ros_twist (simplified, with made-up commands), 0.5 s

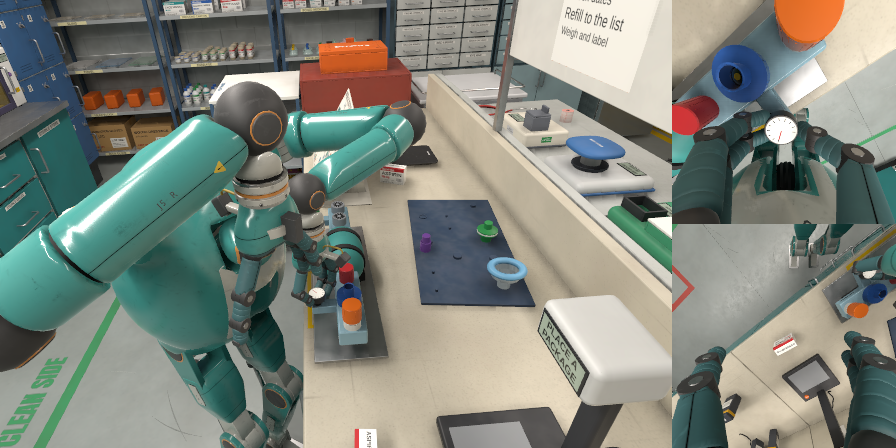R 383 -214 324, 0 0 -100, 0 100 0, 126, tips 0 -75 146, 12 74 147, -12 74 147. L 284 -2 111, 0 1 -100, -7 -100 -1, 25, tips 0 20 144, 12 -22 146, -12 -22 146. Base. Camera 671 -517 694, -45 71 -54, 86 51 -5

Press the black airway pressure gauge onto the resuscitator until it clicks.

right_twist: {linear: {x: 0.000, y: 0.000, z: 0.000}, angular: {x: 0.00, y: 0.00, z: 0.00}}
right_gripper: {position: 0.126}
right_thumb: {thumb_x: 0.000, thumb_y: 0.000, thumb_z: 0.000}
right_index: {index_x: 0.000, index_y: 0.000, index_z: 0.000}
right_middle: {middle_x: 0.000, middle_y: 0.000, middle_z: 0.000}
left_twist: {linear: {x: -0.002, y: 0.000, z: 0.030}, angular: {x: 0.00, y: 0.00, z: 0.00}}
left_gripper: {position: 0.011}
left_thumb: {thumb_x: 0.000, thumb_y: 0.000, thumb_z: 0.000}
left_index: {index_x: 0.000, index_y: 0.000, index_z: 0.000}
left_middle: {middle_x: 0.000, middle_y: 0.000, middle_z: 0.000}
cmd_vel: {linear: {x: 0.000, y: 0.000}, angular: {z: 0.000}}
